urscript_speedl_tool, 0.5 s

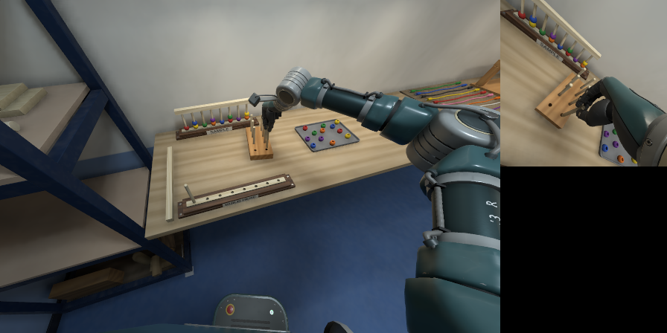R 70 387 531, 2 100 1, -29 -1 96, 1, tips 15 38 125, 24 55 126, 6 53 126, -10 40 61, -22 40 55. Base. Camera 1419, 0 76 65, 100 0 0

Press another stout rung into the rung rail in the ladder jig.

speedl(in_tool([0.176, -0.117, -0.006, 0.00, 0.00, 0.00]), a=5)
rq_move(255)
set_thumb([0.000, 0.000, 0.000])
set_index([0.000, 0.000, 0.000])
set_middle([0.000, 0.000, 0.000])
set_ring([0.000, 0.001, -0.003])
set_little([0.000, 0.000, 0.000])
set_base([0.000, 0.000, 0.000])
